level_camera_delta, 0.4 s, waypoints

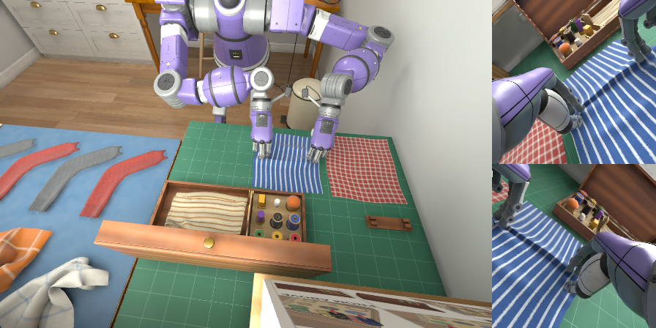R 58 590 484, 0 100 -2, -4 -2 -100, 17, tips 15 31 124, 24 62 126, 6 64 125, -10 40 66. L 215 590 462, 0 100 -1, 24 1 97, 6, tips 15 -34 123, 24 -53 126, 6 -57 125, -10 -42 59. Base. Camera 1379, 0 81 59, 100 0 0

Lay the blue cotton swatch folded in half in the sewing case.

R500502501500500500517t500491500i500508499m500508500r500500500 L502502505500500500528t500512500i500482500m500485500r500501506 B500500500
